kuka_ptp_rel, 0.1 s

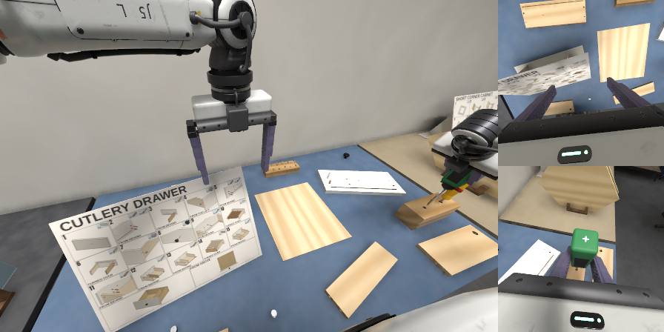R joints 82 103 -83 104 -134 87 -90, 308 -745 228, 3 -71 -71, -100 -5 0, 42. L joints 123 -6 -104 68 -53 88 -111, 432 -85 315, 0 0 -100, 0 -100 0, 128. Torso joints 386. Base. Camera 151 -26 566, 73 -23 -64, -30 -95 0

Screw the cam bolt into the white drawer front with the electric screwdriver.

R: PTP_REL {A1 -0.16, A2 0.01, A3 0.07, A4 0.00, A5 0.02, A6 -0.07, A7 0.06}
R: GRIP(31.7)
